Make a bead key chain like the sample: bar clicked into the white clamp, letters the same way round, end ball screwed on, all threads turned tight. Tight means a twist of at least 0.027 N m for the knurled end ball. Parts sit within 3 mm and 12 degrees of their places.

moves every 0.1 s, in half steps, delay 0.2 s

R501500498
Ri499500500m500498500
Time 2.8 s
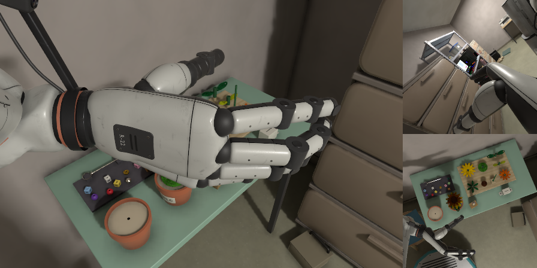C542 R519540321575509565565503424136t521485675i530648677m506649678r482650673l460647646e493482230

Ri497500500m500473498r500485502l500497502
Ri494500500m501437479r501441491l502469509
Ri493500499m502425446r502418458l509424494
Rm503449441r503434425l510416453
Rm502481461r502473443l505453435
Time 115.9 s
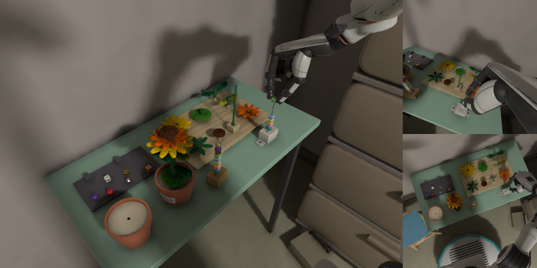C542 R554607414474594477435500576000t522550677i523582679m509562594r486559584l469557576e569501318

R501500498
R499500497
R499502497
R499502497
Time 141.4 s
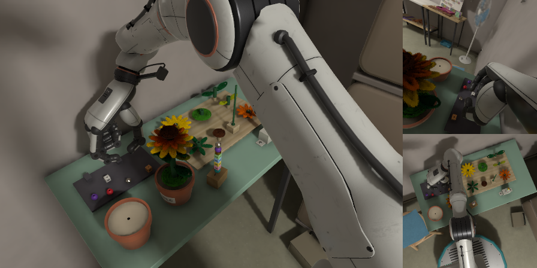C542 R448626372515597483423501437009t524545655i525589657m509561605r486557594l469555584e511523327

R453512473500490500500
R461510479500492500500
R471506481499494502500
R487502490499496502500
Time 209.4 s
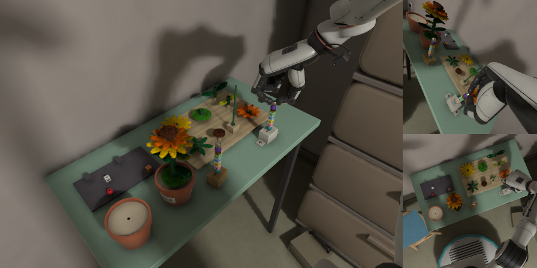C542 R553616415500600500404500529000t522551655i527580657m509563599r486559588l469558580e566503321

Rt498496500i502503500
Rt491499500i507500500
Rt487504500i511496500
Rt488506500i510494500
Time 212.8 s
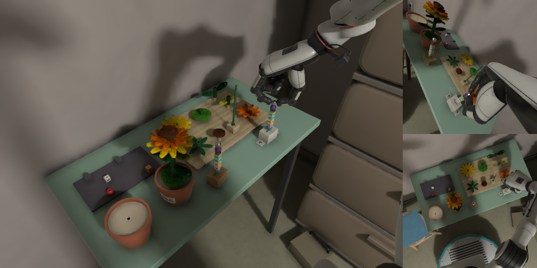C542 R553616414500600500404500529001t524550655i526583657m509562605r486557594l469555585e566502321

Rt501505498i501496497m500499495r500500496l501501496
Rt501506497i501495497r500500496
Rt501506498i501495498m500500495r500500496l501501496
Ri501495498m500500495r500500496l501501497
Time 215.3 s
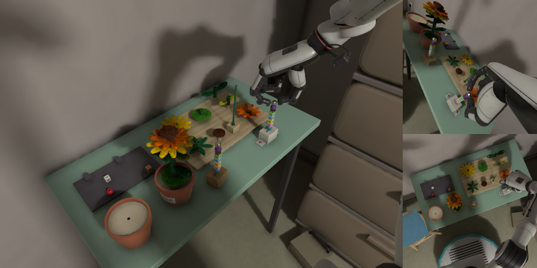C542 R553616414500600500404500529004t516548654i535584656m509563595r486560584l469558576e566502321

Rt504508499i496492498r500500501
Rt506508498i494492497r500500501
Rt506504499m500500501
Ri496495498r500500501
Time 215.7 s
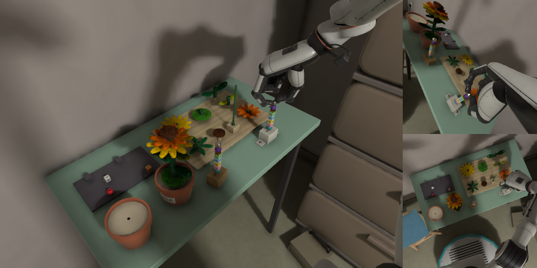C542 R553616414500600500404500529000t513556654i537576656m509563597r486559586l469558578e566502321

Rt507503498i496496497
Rt508503498i496496497
Rt509503497i495496496m500500501l501500501
Rt510503497i495496496
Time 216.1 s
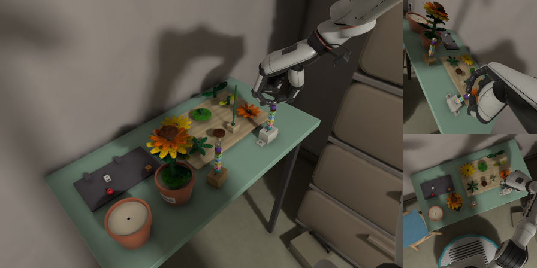C542 R553616414500600500404500529000t514555654i534578657m509563598r486559587l469558578e566502321

Rt510504497i496495497
Rt510505498i497495498
hold
Rt506504498i500496498
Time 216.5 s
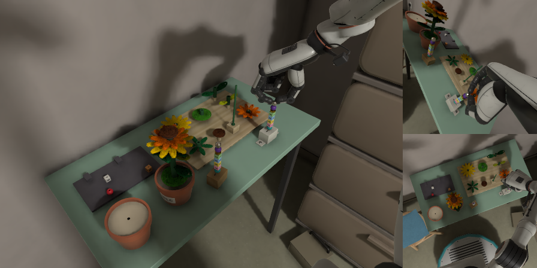C542 R553616415500600500404500529000t519553654i527579656m509563599r486559587l469558579e566503321

Rt506498499i500501499r500500501
Rt505494500i499506500
Rt504494500i499506500
hold
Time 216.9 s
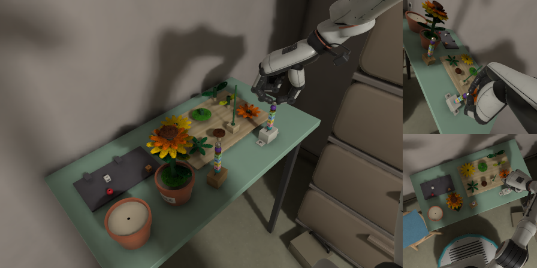C542 R553616415500600500404500529000t523551654i526581656m509563599r486559588l469558579e566503321

Ri500502500
Rt499499500
Rt499500500
Rm500500502r500500501
Rt500501501i500501501m499500503r500500503l500498504
Rm499500503l501498504
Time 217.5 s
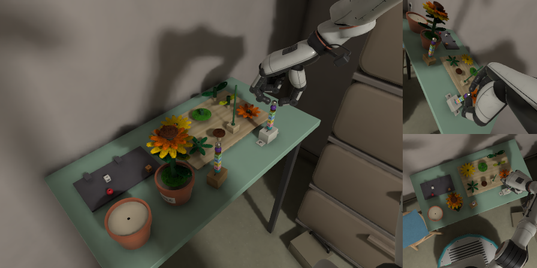C542 R553616414500600500404500529007t525546654i525586656m509563599r486559588l469558579e566502321

Rt500499500i500502500m500500503r499499503l501498504
Ri499501500m500500503
R499494497
R499482497m500499502r500499501
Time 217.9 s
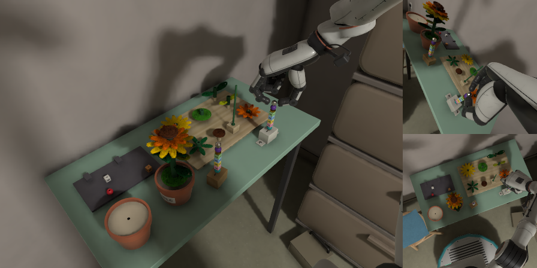C542 R553616414500600500404500529008t525546654i525588657m509563603r486559592l470556584e566502321

R499468497500502500500t500497501i500503500
R504450495497506501500t499491500i499508499
R508438491494510504500t498487502i498513501
R514440487488518508500t497486508i498511506
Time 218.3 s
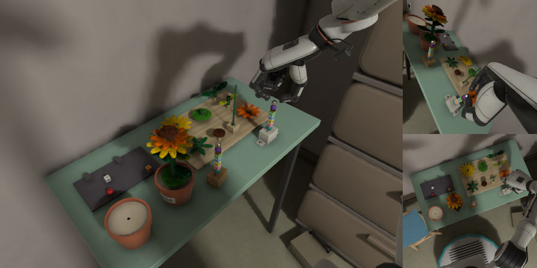C542 R553611414500600500405500530011t524543655i525590657m509562605r486558593l470556585e565501320

R519448482483526508500i498509508
R522454479483528510500
R522452479483528510500
R523454482483526510500
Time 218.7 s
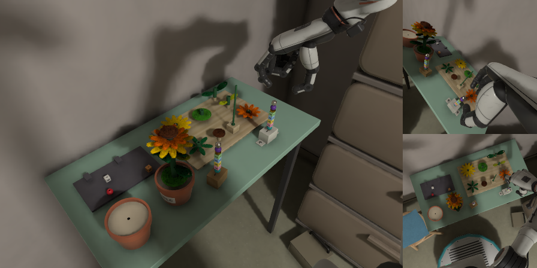C542 R556599411494599491411499545034t521528662i522605664m509562605r486558593l470556585e566498315

R521454481483526510500t500500501
R519458482483524510500
R515468485486518507500
R510480491492510503500
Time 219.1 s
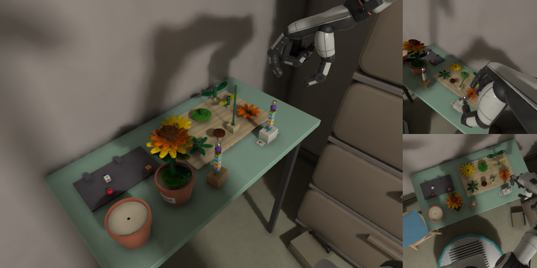C542 R561589407483597481422498562035t521528663i522606665m509562605r486558593l470556585e568495310

hold
hold
hold
hold
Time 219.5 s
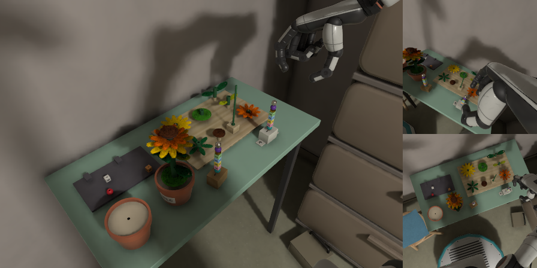C542 R562586405479595478426500567035t521528664i522606665m509562605r486558593l470556585e569494309

hold
hold
hold
hold
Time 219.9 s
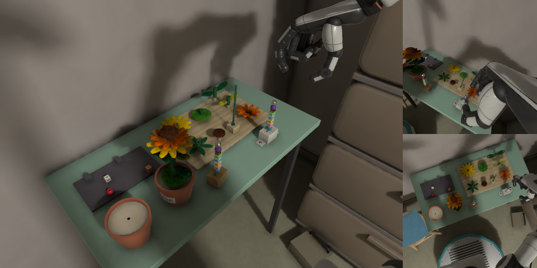C542 R562586405479595477426500567035t521528664i522606665m509562605r486558593l470556585e569494309

hold
hold
hold
hold
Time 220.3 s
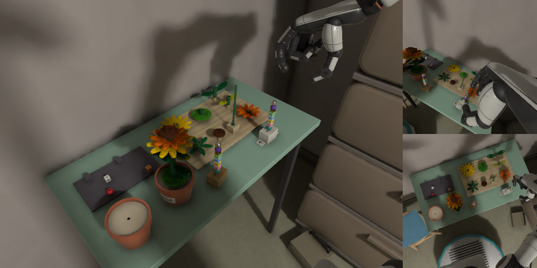C542 R562586405479595477426500567035t521528664i522606665m509562605r486558593l470556585e569494309

done
